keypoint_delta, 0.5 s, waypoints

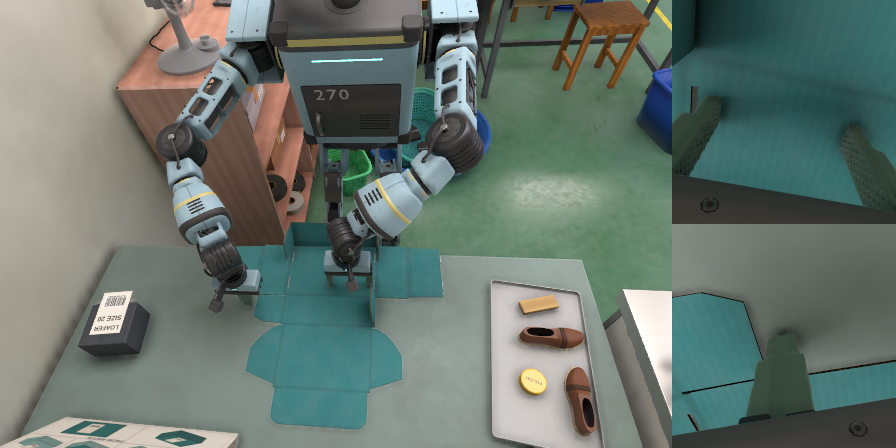R -319 922 472, 1 100 0, -100 1 8, 0. L -48 925 513, 0 100 0, -100 0 8, 89. Base. Camera 1280, -7 79 61, 100 9 0

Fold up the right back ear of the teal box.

R504509495505499500496499501 L501513501497500502506499500 B500500500
